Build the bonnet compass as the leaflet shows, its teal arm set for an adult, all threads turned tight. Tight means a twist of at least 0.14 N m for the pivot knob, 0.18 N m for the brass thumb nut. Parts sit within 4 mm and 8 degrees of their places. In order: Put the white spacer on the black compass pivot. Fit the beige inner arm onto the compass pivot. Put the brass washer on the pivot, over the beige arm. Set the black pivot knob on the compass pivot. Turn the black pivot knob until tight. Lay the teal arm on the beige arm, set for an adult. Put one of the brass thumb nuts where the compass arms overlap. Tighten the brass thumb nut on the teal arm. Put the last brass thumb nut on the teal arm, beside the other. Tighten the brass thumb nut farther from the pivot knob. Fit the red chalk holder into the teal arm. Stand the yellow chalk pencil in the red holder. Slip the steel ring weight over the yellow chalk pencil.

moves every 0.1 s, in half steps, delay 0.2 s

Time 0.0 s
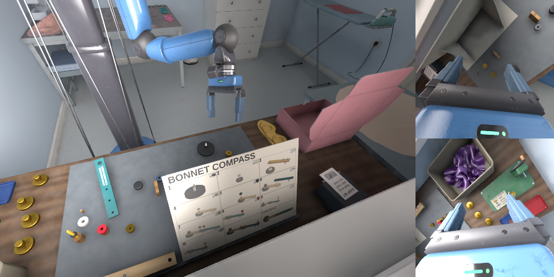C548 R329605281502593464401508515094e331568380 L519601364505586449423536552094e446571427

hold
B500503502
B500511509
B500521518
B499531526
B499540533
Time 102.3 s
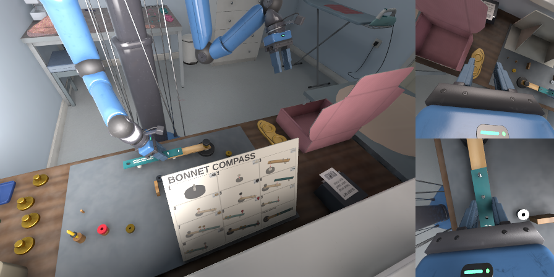C548 R462659368547587516533500406033e390594423 L577586418532579448415500447045e502594467

R500502500500500500511
hold
hold
hold
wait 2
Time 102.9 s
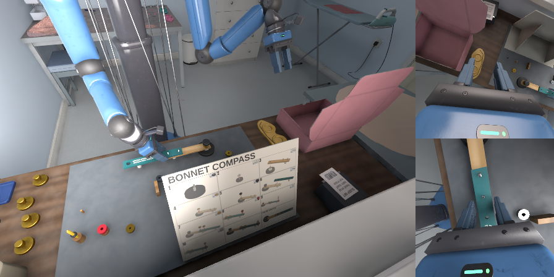C548 R462659368547587516533500406044e390594423 L577586418532579448415500447045e502594467

R500492500
R500478500
R499468498
R497462497
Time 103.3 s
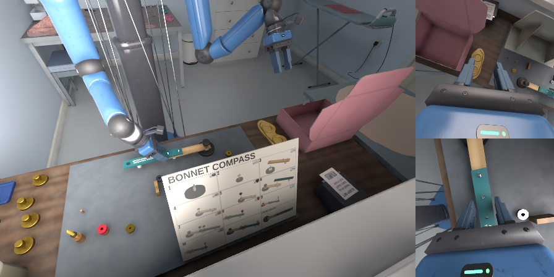C548 R462658368547587516533500406044e390594423 L577586418532579448415500447045e502594467

R496466483498498501500
R490476458496494501500
R486486438490482503500
R483496425481466506500
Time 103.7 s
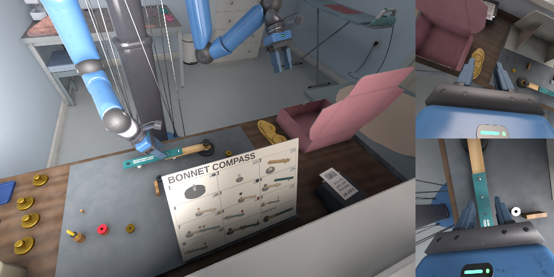C548 R461650365546587516534499406044e390594423 L577586418532579448415500447045e502594467

R481502422475456508500
R480504425472450511500
R480504428472448511500
R481504429475446511500
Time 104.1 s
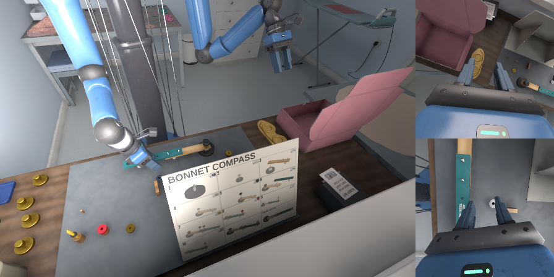C548 R457650349538591514559488420044e397595413 L577586418532579448415500447045e502594467

R481504429476446512500
R480502428478446514500
R480502428480446514500
R480504428482444513500
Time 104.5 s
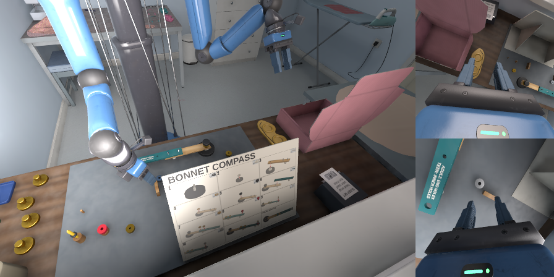C548 R453651333525596509587482453044e403594401 L577586418532579448415500447045e502594467

R481504429483444514500
R481502429486444515500
R481504429489446515500
R480510428490448516500
